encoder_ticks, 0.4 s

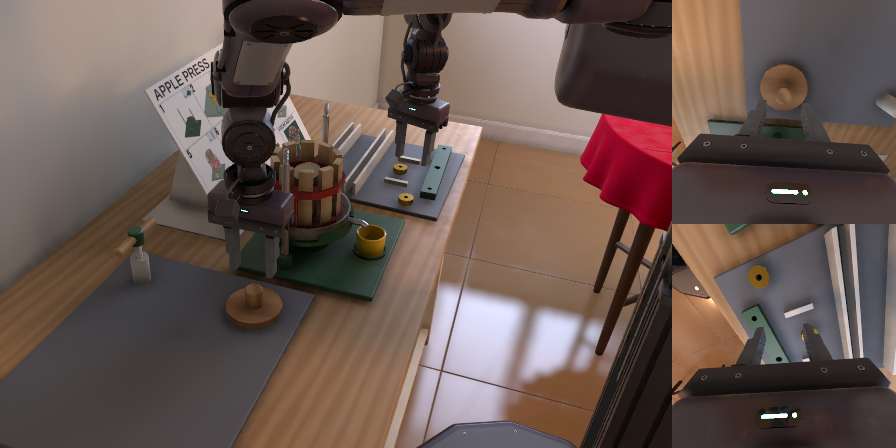R joints 82 60 -122 102 -52 -12 52, 391 -306 84, 0 0 -100, 98 -21 0, 50. L joints 88 30 -126 86 -53 1 64, 484 179 99, -1 0 -100, 99 11 -1, 46. Torso joints 825. Base. Camera 99 827 663, 31 -78 -55, -92 -40 5
2983,2727,659,3213,1454,1917,2643,50,3053,2386,614,3029,1444,2060,2771,46,825,0,0,2048

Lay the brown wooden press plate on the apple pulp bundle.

2983,2726,659,3213,1454,1916,2643,50,3013,2380,619,2995,1462,2045,2750,46,825,0,0,2048
